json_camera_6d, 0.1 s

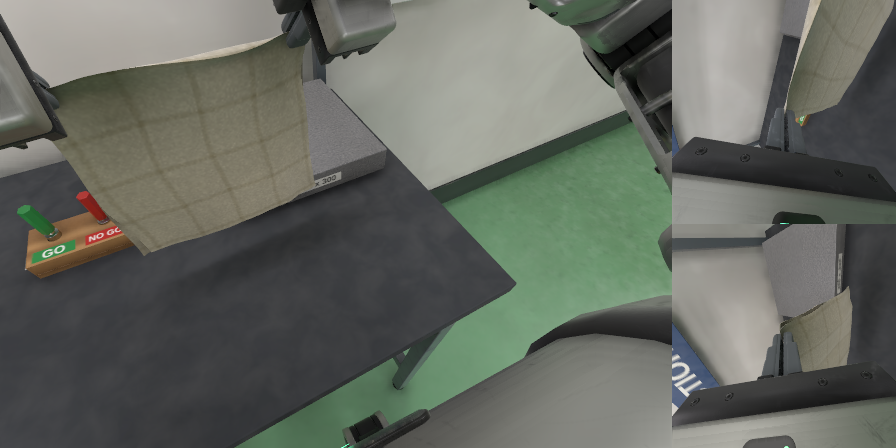R -39 -192 320, -38 -9 92, 34 91 23, 2. L -235 -101 250, -39 -8 92, 35 91 23, 2. Base. Head -24 52. Camera 455, 0 -62 -79
{"right": {"position": [-0.039, -0.192, 0.320], "rotation": [0.862, -0.398, 0.314, 0.339, 0.913, 0.228], "gripper": 0.002}, "left": {"position": [-0.235, -0.101, 0.250], "rotation": [0.853, -0.409, 0.325, 0.350, 0.909, 0.226], "gripper": 0.002}, "base": [0.000, 0.000, 0.000], "head": [-0.419, 0.907]}

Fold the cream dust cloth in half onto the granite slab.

{"right": {"position": [-0.040, -0.192, 0.319], "rotation": [0.863, -0.397, 0.312, 0.337, 0.913, 0.229], "gripper": 0.000}, "left": {"position": [-0.236, -0.100, 0.249], "rotation": [0.853, -0.408, 0.324, 0.349, 0.909, 0.227], "gripper": 0.000}, "base": [0.015, 0.000, -0.042], "head": [-0.418, 0.905]}
